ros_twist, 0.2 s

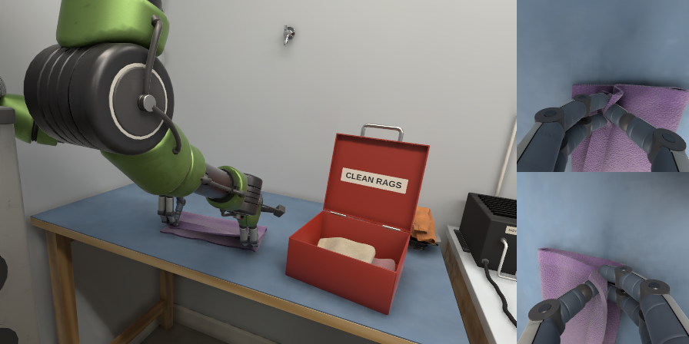R 417 -190 27, 42 7 -90, -85 -31 -42, 0, tips 0 -6 145, 12 4 147, -12 4 148. L 402 46 27, 4 -2 -100, 99 12 4, 0, tips 0 11 144, 12 -3 146, -12 -1 146. Base. Camera -257 -481 397, 89 38 -25, 41 -91 7

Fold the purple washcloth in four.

right_twist: {linear: {x: -0.002, y: 0.001, z: 0.010}, angular: {x: 0.00, y: 0.00, z: 0.00}}
right_gripper: {position: 0.000}
right_thumb: {thumb_x: 0.000, thumb_y: -0.032, thumb_z: 0.018}
right_index: {index_x: 0.000, index_y: 0.030, index_z: 0.014}
right_middle: {middle_x: 0.000, middle_y: 0.032, middle_z: 0.013}
left_twist: {linear: {x: -0.007, y: 0.001, z: -0.003}, angular: {x: 0.00, y: 0.00, z: 0.00}}
left_gripper: {position: 0.000}
left_thumb: {thumb_x: 0.000, thumb_y: 0.026, thumb_z: 0.018}
left_index: {index_x: 0.000, index_y: -0.030, index_z: 0.013}
left_middle: {middle_x: 0.000, middle_y: -0.031, middle_z: 0.014}
cmd_vel: {linear: {x: 0.000, y: 0.000}, angular: {z: 0.00}}
